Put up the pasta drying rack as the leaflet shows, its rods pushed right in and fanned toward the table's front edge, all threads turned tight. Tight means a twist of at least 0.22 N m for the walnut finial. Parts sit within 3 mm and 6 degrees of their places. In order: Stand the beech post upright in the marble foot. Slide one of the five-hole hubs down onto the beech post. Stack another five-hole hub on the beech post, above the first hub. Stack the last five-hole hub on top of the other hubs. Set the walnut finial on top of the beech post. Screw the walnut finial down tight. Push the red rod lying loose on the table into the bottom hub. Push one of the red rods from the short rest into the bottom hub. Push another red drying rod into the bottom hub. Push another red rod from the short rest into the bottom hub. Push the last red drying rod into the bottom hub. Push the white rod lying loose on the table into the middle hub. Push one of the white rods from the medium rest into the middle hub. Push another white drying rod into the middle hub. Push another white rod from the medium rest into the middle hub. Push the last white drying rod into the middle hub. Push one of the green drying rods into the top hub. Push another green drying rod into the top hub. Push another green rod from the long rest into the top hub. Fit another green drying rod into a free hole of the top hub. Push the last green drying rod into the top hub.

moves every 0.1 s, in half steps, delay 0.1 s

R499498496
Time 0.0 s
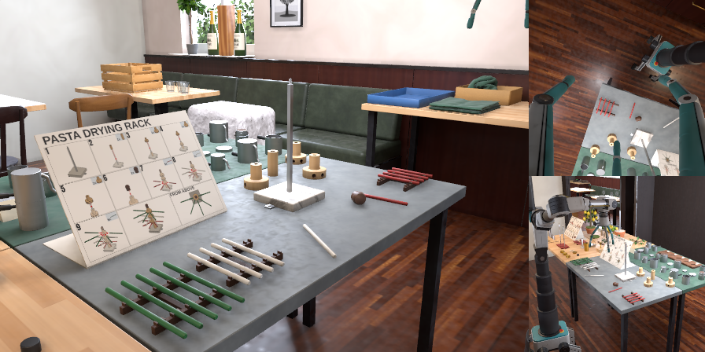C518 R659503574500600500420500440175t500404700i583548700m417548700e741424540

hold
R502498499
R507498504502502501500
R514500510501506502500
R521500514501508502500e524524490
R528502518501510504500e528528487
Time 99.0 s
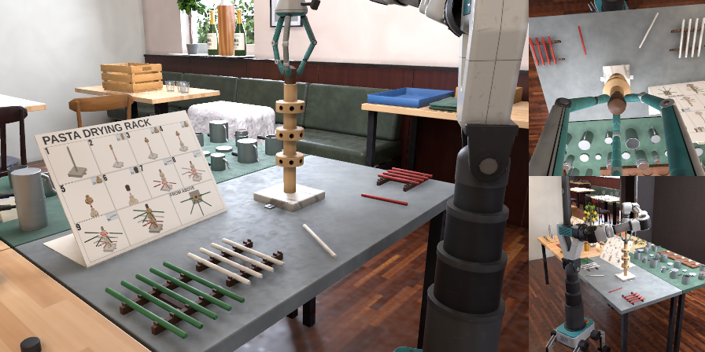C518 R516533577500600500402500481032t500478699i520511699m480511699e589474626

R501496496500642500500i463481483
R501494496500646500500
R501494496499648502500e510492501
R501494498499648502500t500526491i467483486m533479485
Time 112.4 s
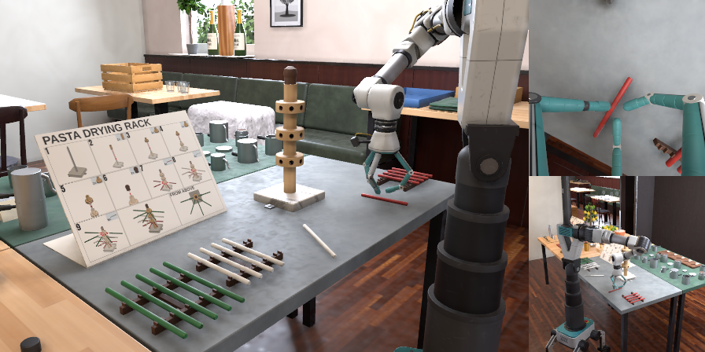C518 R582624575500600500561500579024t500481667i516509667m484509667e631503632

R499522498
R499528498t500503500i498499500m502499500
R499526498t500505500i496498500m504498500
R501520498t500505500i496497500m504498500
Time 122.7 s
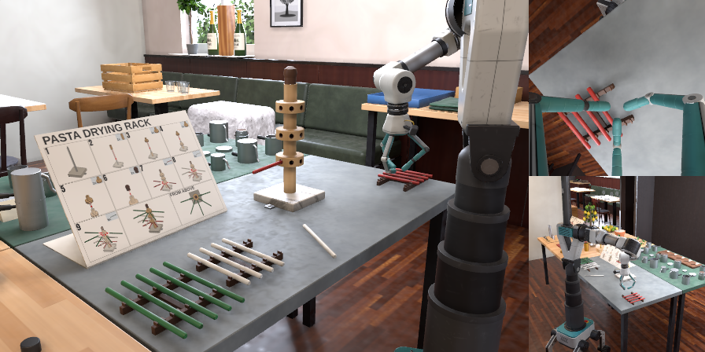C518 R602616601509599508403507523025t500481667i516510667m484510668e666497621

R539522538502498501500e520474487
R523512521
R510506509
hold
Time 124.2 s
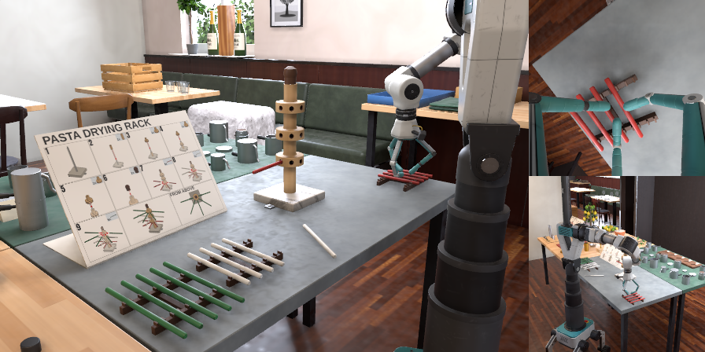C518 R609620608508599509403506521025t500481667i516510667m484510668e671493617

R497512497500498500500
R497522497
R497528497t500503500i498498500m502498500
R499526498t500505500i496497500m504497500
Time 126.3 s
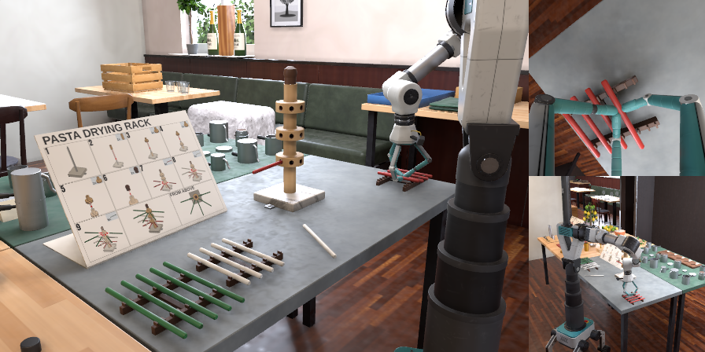C518 R608623607508599509402506521004t500495667i513508667m495502667e668493619

R430456445498518514500
R406466426497524518500
R387470413495528524500e432526537
R379470404495530526500e414530540
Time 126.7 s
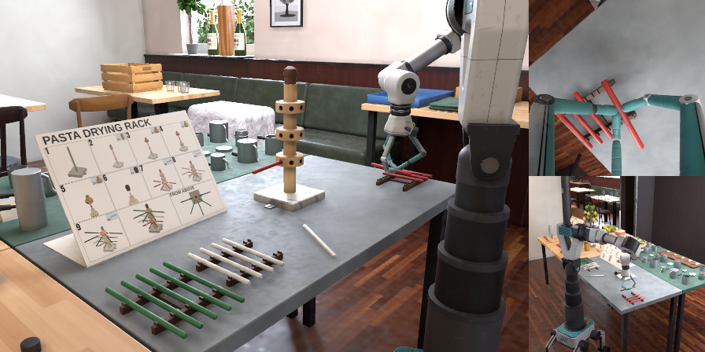C518 R598616600502600508404500529004t500495667i513508667m495502667e666494620

R376470401493530525500
R376468401493530525500
R374470401491532525500
R374470401489532526500
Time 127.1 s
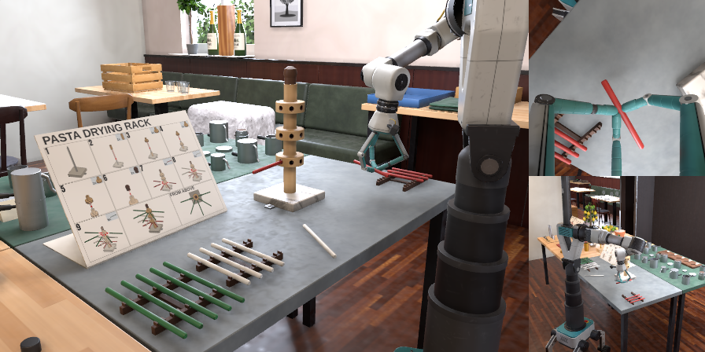C518 R578611585489599506411488544004t500495667i513508667m495502667e649499628

R376470401489532526500e343512521
R376470399487530525500
R376470399487530525500
R376470399485530525500
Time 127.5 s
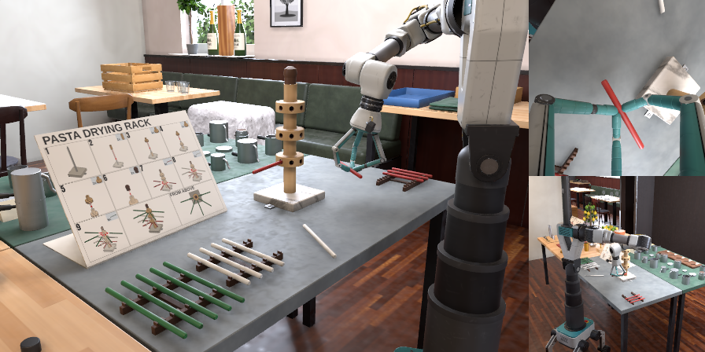C518 R556606569476597503423479560004t500495667i513508667m495502667e621502633

R378470402485530525500
R379470404485528525500
R384472408483526522500e379520464
R400476420486524521500
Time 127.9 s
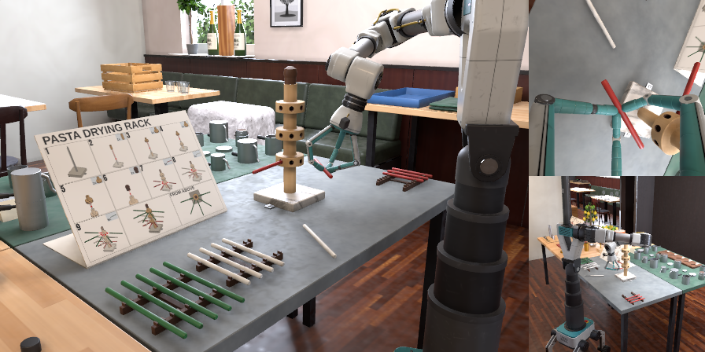C518 R535602553464593500437476574004t500495667i513508667m495502667e595505629

R420482438487520517500
R443494467490514512500
R462506496493508509500
R478510511
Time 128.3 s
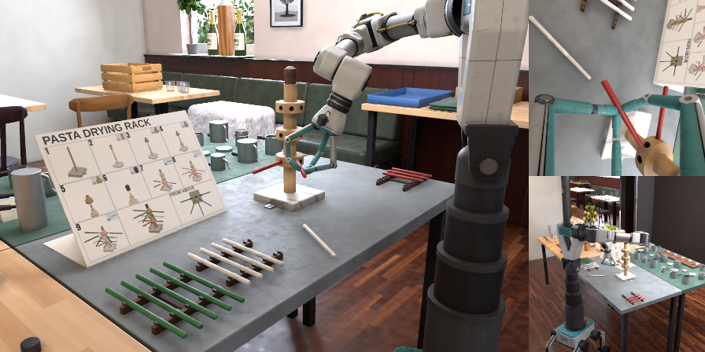C518 R518599542455589498450476583004t500495667i513508667m495502667e579509623

R492510514
hold
hold
hold
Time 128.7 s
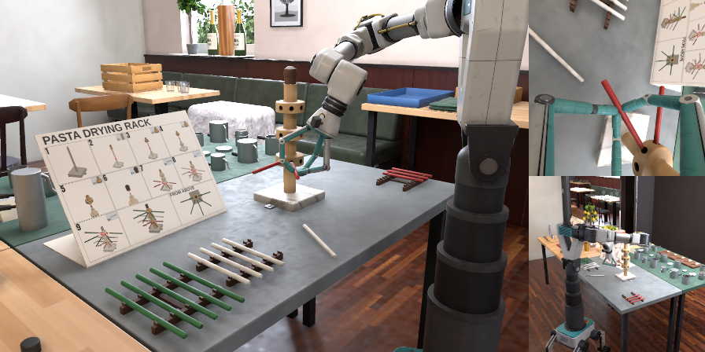C518 R516600544453588498451476584004t500495667i513508667m495502667e582509624

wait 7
R503498497
hold
hold
hold
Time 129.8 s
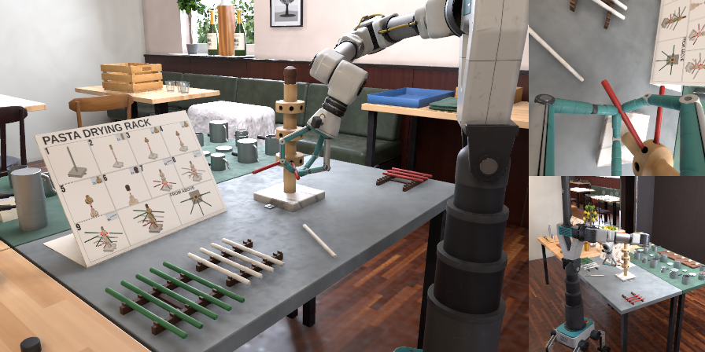C518 R516600544453588498451476584004t500495667i513508667m495502667e582509624

R501498498
R500498500
R500498500502498501500
R501496504
R501496504
R500496506
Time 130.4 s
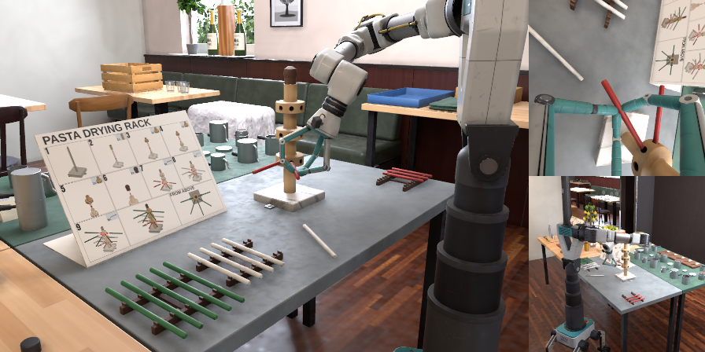C518 R516600545453588498450475583004t500495667i513508667m495502667e582509624

R501498504
R501498504
R501498504
R502498507
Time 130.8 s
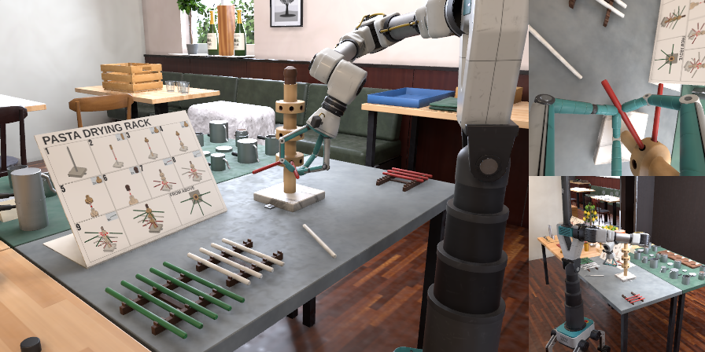C518 R516600546453588498450475583004t500495667i513508667m495502667e583509625

R501498511
R501498511
R501498513
R501498511
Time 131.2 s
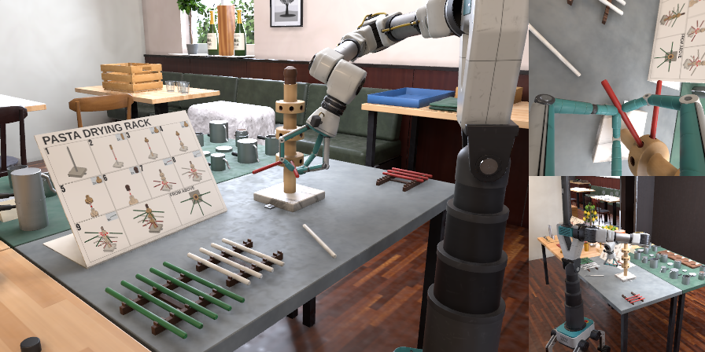C518 R516600548453588498450475583004t500495667i513508667m495502667e585508626

R501498513
R501498511
R501498513
R501498513
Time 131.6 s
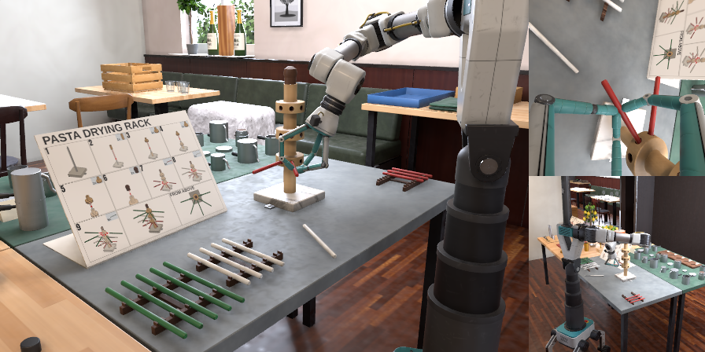C518 R516600551453588498450475583004t500495667i513508667m495502667e588507627

R501498513
hold
hold
hold
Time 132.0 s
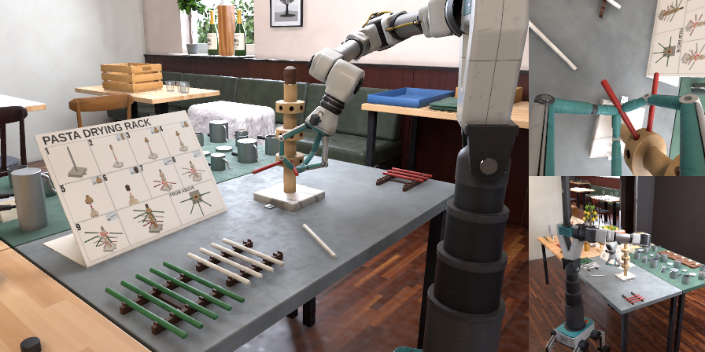C518 R516600552453588498450476583004t500495667i513508667m495502667e590507628

hold
R502496499t500500498i496497497m502500498
Rt500492500i500500499m494504500
R503492497t500487501i503502501m489507501
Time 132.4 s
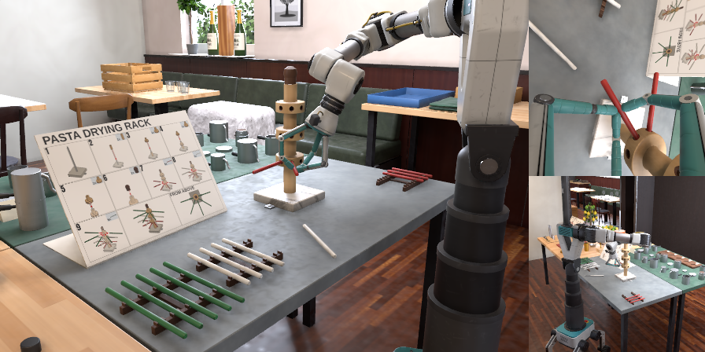C518 R516600552453588498450475583005t500494666i513507667m494502666e590507628

R507484496t500488502m489508502
R514474494i503502501
R531464500502496499500t500499500m498501500
R549462510505494495500
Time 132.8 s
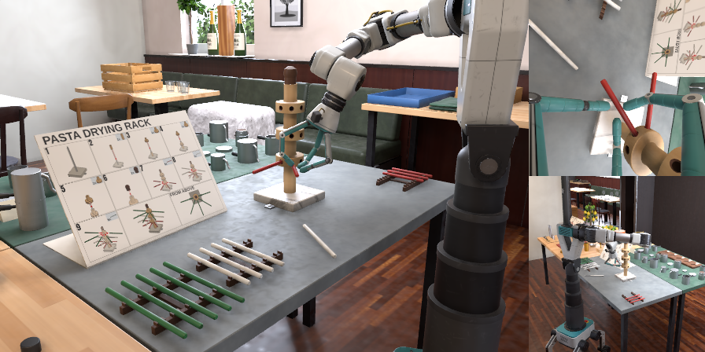C518 R517598552453588498450475583025t500481668i516509668m483510668e591506628

R572478531509488490500
R592500549513482485500m501500500
R610520566514478481500
R624532578515474477500
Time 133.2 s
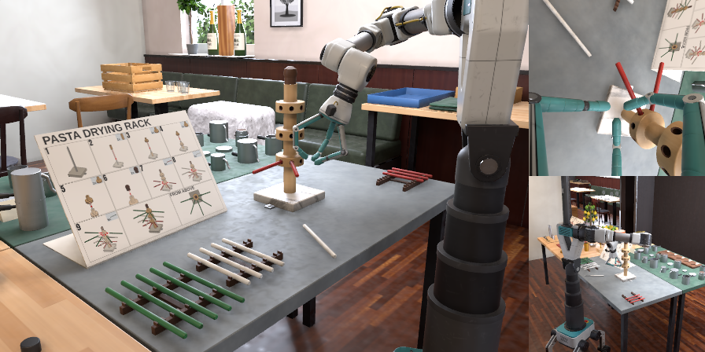C518 R529595558458591499443474578025t500481668i517510668m483509668e600503631

R630536584515472475500
R634536587515470475500
R634536585515470475500
R634538587513470475500
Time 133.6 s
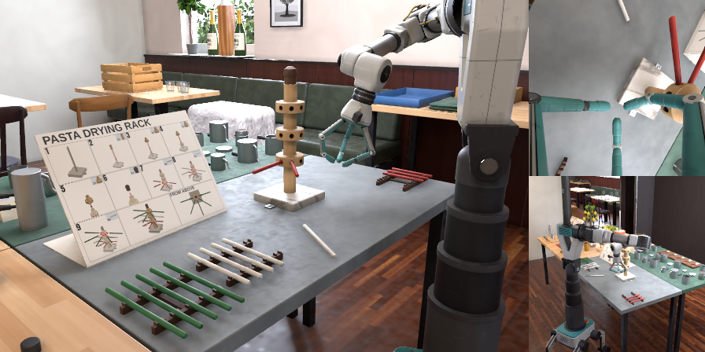C518 R551601572470595501428477566025t500481668i516510668m484509668e625501632

R634538587513470475500
R634538587511470474500e647480456
R634538587511468474500e634480450
R634538587509468474500e618474448
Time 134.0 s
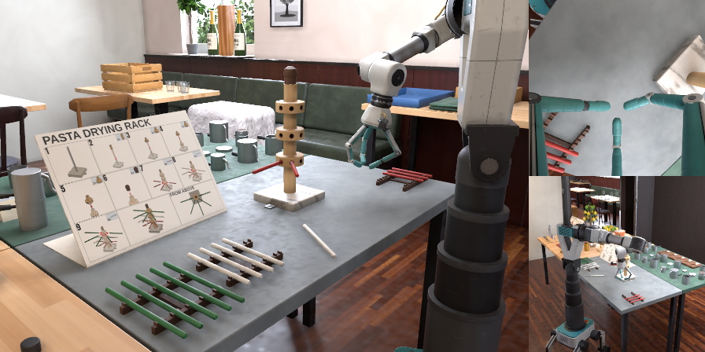C518 R574608587483599504415483551025t500481668i516510668m484509668e650498627

R632538586507468473500e597474450
R632538586507468473500
R626536583507470475500
R616532576506474477500
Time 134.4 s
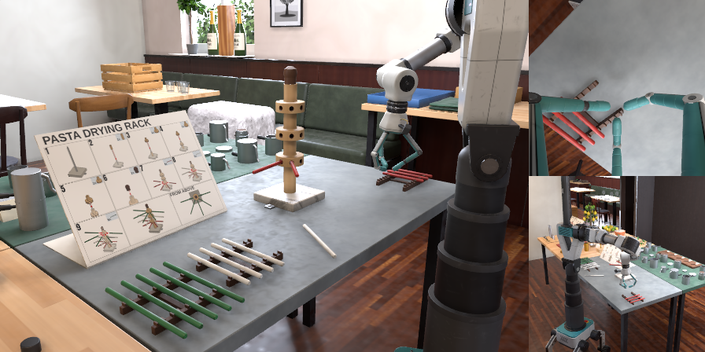C518 R596615602497600507406495534025t500481668i516510668m484509668e668494619

R593526561503478480500e531474479
R570520546502484484500e518486486
R546512529501488490500
R527506516502494494500
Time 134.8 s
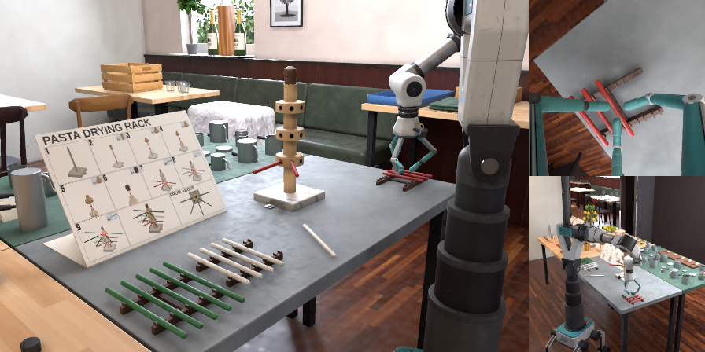C518 R612620612506599508403504522025t500481668i516510668m484509668e674489615

hold
hold
hold
R501498498
hold
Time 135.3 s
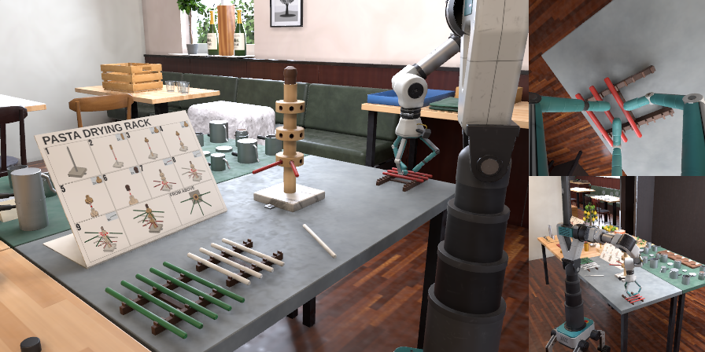C518 R614620614508599509402506521025t500481668i516510668m484509668e675488614

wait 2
R499504498
R499512498
R499522498501502498500
R501528498t500503500i497498500m502498500
R501526498t500505500i495497500m504497500
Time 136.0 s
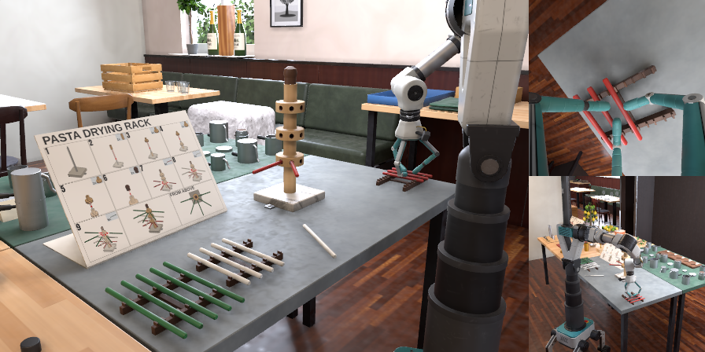C518 R614623614508599509402506521024t500481668i516509668m484509668e673489615

R501520498500502500500t500505500m504497500
Rt500505500i495497500m505498500
R501504498t500505500i499500500m505498500
Rt500505500i501500500m505498500
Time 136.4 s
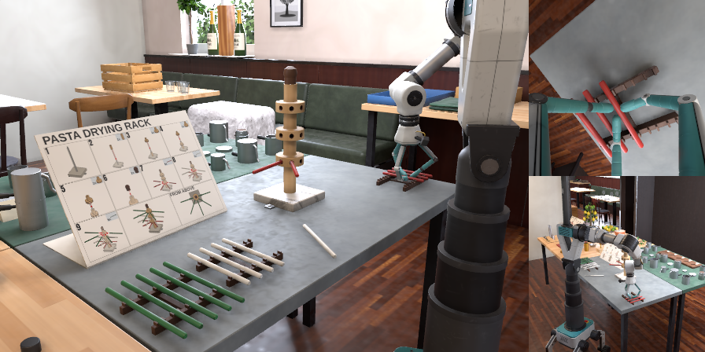C518 R614626614508599509403506522012t500488668i511507668m489506668e670490618

Rt500505500m505498500
Rt500505500m505498500
Rt500505500i499500500m505498500
Rt500502499m502499499
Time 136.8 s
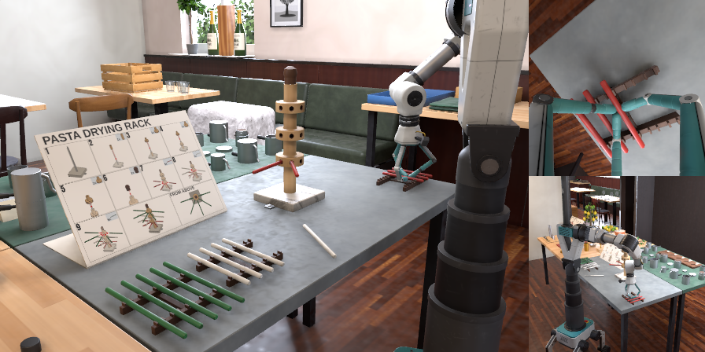C518 R614626614508599509403506522007t500493669i514508668m494503668e670490618

Rt500503497i495497497m504498497
Rt500506495i492495495m507496494
Rt500507495i491494495m508496495
R499492496t500505497i493496497m506497497
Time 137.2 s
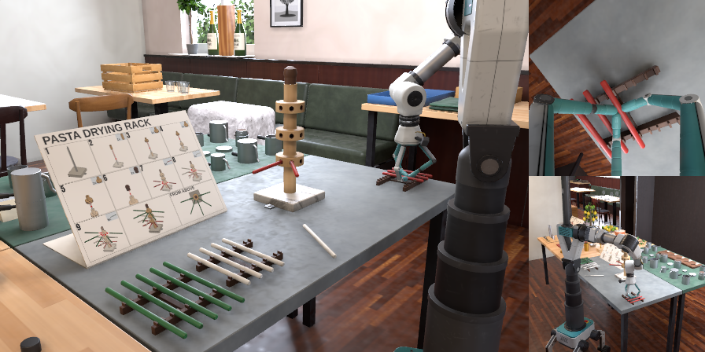C518 R614626614508599509403506522004t500494667i513508667m495502666e670490618

R499480496i493496497
R494464492
R485446486499500502500e531488479
R465440468496500505500e523494484
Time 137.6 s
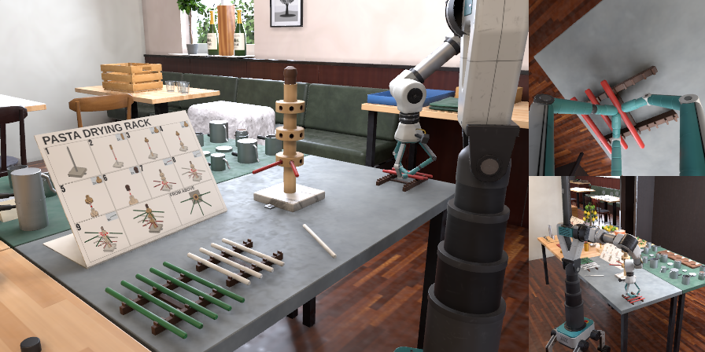C518 R614623613508599509403506522004t500495666i513508667m495502667e671490617

R440446446492500508500e502506499
R418456423487500511500e477516516
R395462408484498514500e454524531
R385464398483498516500e442528538
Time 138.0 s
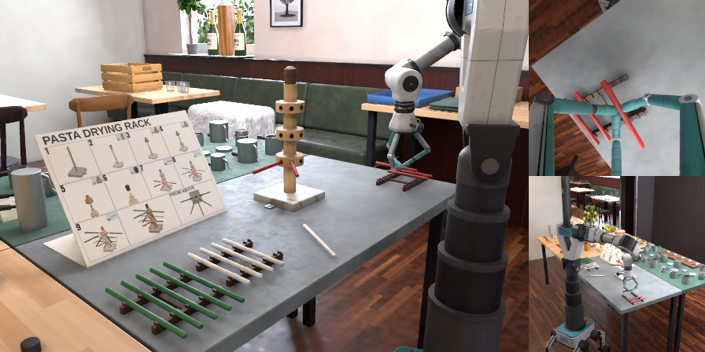C518 R604615604504600504402503522004t500495666i513508667m495502667e673490616

R381464392483498516500e428530544
R381464392481500516500e413530544
R381462392481500516500e405528542
R381462392481500517500
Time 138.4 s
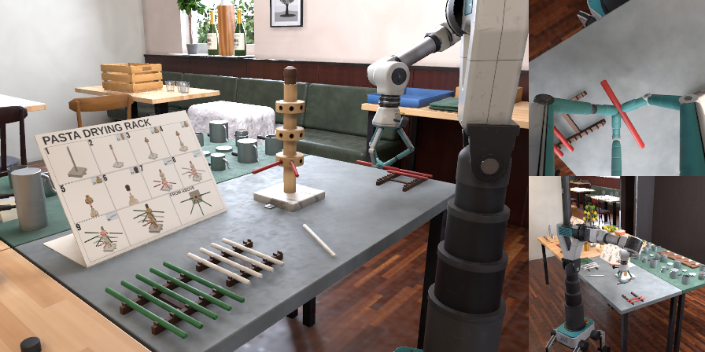C518 R581608585494600493402496521004t500495666i513508667m495502667e656496625

R381462390483498518500
R381464390483498518500
R381464390483498518500
R388466396483500516500
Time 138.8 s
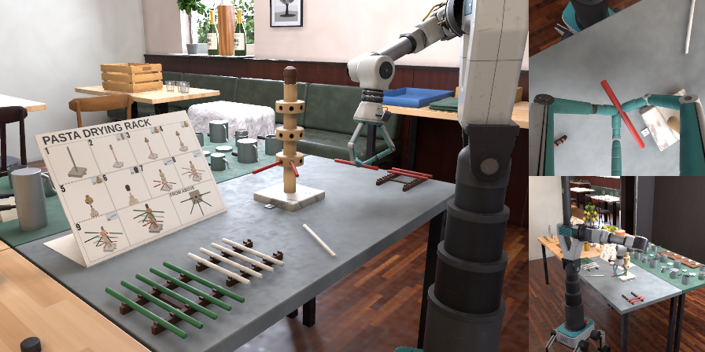C518 R561603567485597484403488521004t500495666i513508667m495502667e636500631

R399470408484500514500
R415480433487500511500e415508506
R429496464491500510500e440504500
R449506488494500507500
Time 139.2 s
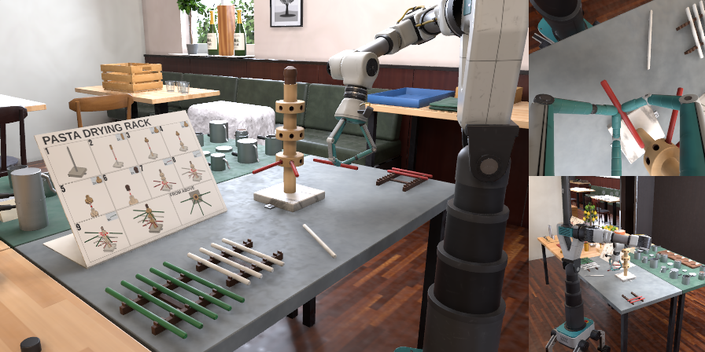C518 R545599554479595476404484522004t500495666i513508667m495502667e618502633

R468510502
R484506504
hold
R498500499
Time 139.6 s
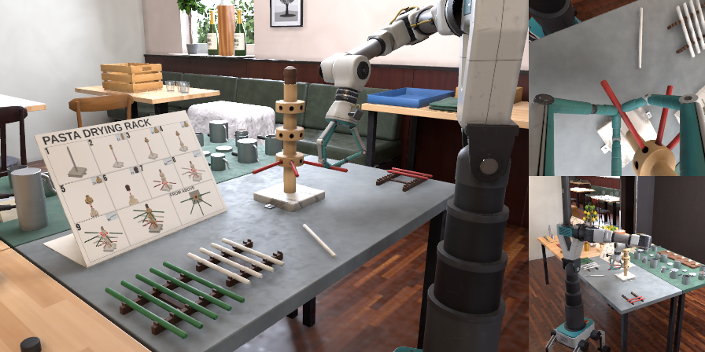C518 R541600555477594475404483523004t500495666i513508667m495502667e616503632

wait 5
R501496498
hold
R498494499498500499500
R496496501
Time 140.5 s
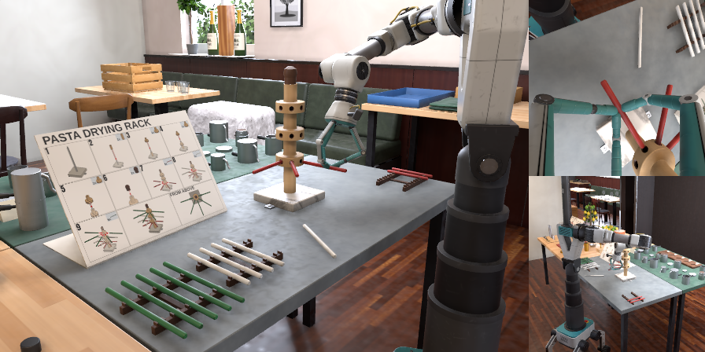C518 R540600555477594475404483523004t500495666i513508667m495502667e616503632

R495496503
R495498503
R496498501
R496498501
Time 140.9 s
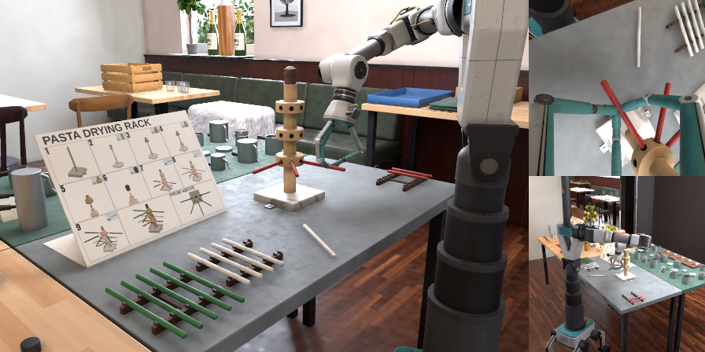C518 R540600556477594474404483523004t500495666i513508667m495502667e616503632

R496498501
R495498505
R492498506
R492498508
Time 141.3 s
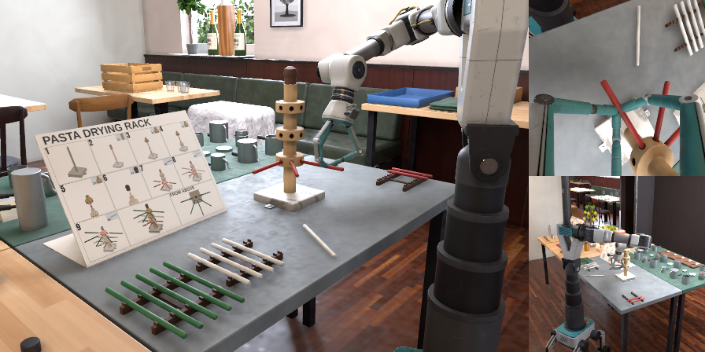C518 R539600556477594474404483523004t500495666i513508667m495502667e616503632

R490498507
R490498506
R490498506
R490498507
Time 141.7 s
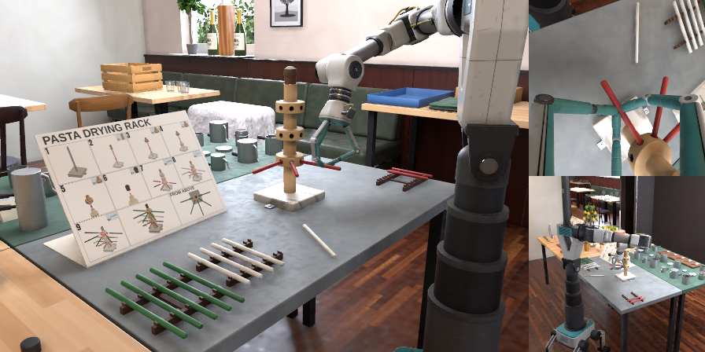C518 R537600558477594474404483523004t500495666i513508667m495502667e616503632

R490498507
R492498508
R493496504
hold
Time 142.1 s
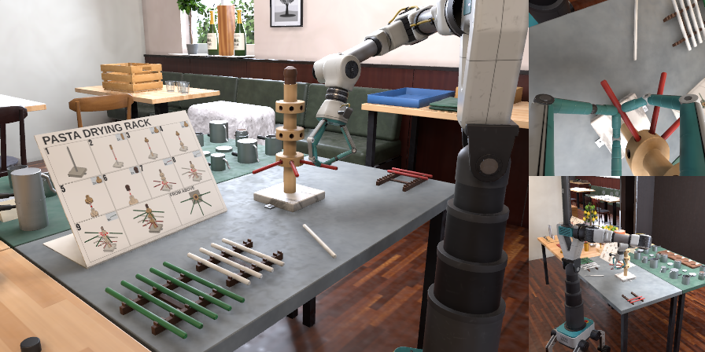C518 R535600560477594474404483523004t500495666i513508667m495502667e615503632

hold
hold
Rt500504498m505498497
R501496498t500500499i495497498m501500498
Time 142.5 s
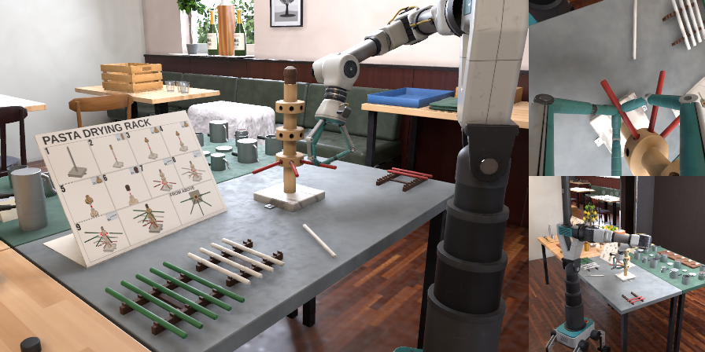C518 R535600560477594474404483523004t500495666i513507667m495502667e615502632

R502496499t500492500i500500499m494504500
R502492499t500488501i503502500m490507501
R506484500t500488501i504503500m490508501
R512472501501502498500i503502501m494504501
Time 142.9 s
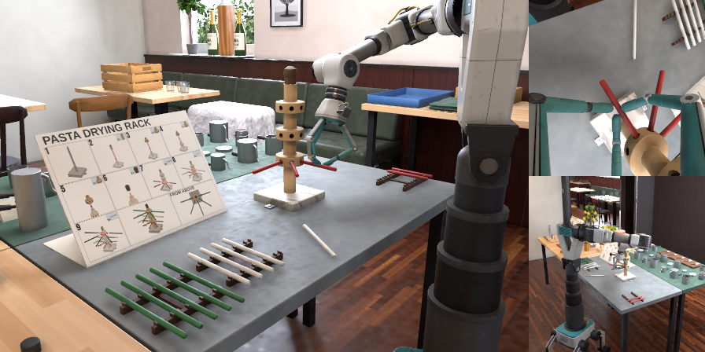C518 R535600560477594474404483523018t500484667i514508667m487507667e615502632

R525462509499510496500t500498500
R538458519496522493500
R554474536494544486500
R568496548489564480500
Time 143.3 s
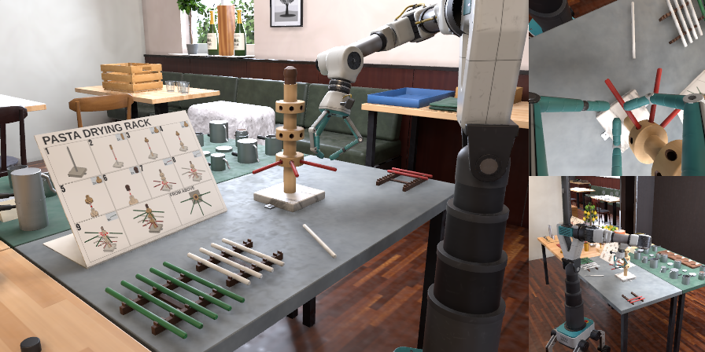C518 R540594564478594475407487533025t500481667i516510667m484509668e624500633

R584518565487586473500
R596530574483600470500
R604534581484610469500
R607536584484616469500e628482465
